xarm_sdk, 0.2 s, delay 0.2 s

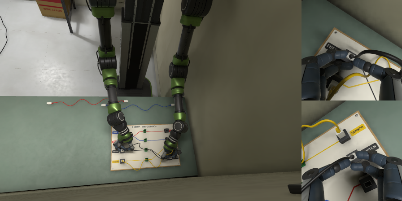R 673 -115 34, 54 -9 -84, -39 -91 -15, 3, tips 0 -10 127, 12 16 132, -12 4 127. L 734 175 34, 55 12 -83, 41 -90 14, 3, tips 0 10 127, 12 -16 132, -12 -4 127. Base. Camera 844 -161 1162, -40 20 -89, 8 98 18
right.set_servo_cartesian([673.1, -114.6, 34.4, -169.7, -31.7, -28.9])
right.set_gripper_position(23)
right.move_thumb(0.0, -10.3, 127.4)
right.move_index(11.5, 16.3, 132.4)
right.move_middle(-11.5, 4.1, 127.3)
left.set_servo_cartesian([734.1, 175.4, 34.2, 170.7, -33.0, 29.5])
left.set_gripper_position(23)
left.move_thumb(0.0, 10.3, 127.3)
left.move_index(11.5, -16.4, 132.5)
left.move_middle(-11.5, -3.9, 127.5)
base.move(0.0, 0.0, 0.0)

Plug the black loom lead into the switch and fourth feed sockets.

right.set_servo_cartesian([669.4, -117.6, 37.4, -169.7, -31.8, -28.9])
right.set_gripper_position(169)
right.move_thumb(0.0, -21.7, 129.7)
right.move_index(11.5, 20.5, 130.2)
right.move_middle(-11.5, 20.0, 130.7)
left.set_servo_cartesian([731.7, 177.0, 38.1, 170.8, -33.0, 29.4])
left.set_gripper_position(170)
left.move_thumb(0.0, 22.6, 129.4)
left.move_index(11.5, -20.5, 129.9)
left.move_middle(-11.5, -19.8, 130.5)
base.move(0.0, 0.2, 0.0)
